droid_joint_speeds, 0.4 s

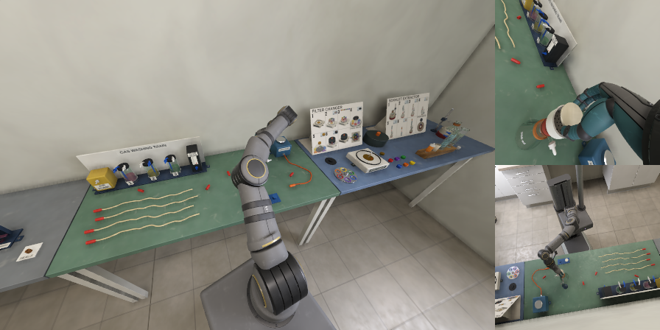R joints 6 61 -77 61 -85 -87 101, 543 -287 237, 0 0 -100, 97 26 0, 42, tips 12 12 104, 18 66 106, 3 66 105. Torso joints 545. Base. Camera 11 115 723, 63 -38 -68, -52 -86 0

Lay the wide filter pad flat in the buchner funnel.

[-0.02, 0.02, 0.01, 0.07, 0.01, 0.04, -0.04, 0.67, 0.004, 0.002, 0.001, 0.000, 0.000, 0.000, 0.000, 0.000, 0.000, 0.000, 0.000, 0.000, 0.000]
